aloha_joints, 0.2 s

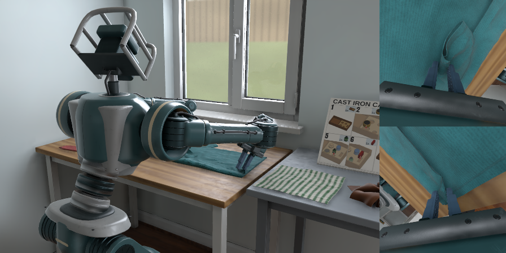R joints 82 38 -88 66 -68 104 -26, 475 -238 787, -49 23 -84, 68 -50 -53, 18. L joints 88 11 -98 42 111 -101 -46, 541 118 791, -40 -8 -91, -89 -20 40, 21. Torso joints 255. Base. Camera -718 -851 1291, 78 57 -24, 59 -81 -1
[1.537, 0.197, -1.712, 0.740, 1.939, -1.755, -0.808, 0.19, 1.426, 0.668, -1.541, 1.145, -1.193, 1.819, -0.455, 0.16, 0.255, 0.000, 0.000, 0.000]

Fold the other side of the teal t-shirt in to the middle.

[1.543, 0.139, -1.709, 0.615, 1.931, -1.791, -0.869, 0.19, 1.441, 0.635, -1.540, 1.074, -1.193, 1.853, -0.483, 0.21, 0.255, 0.000, 0.000, 0.000]
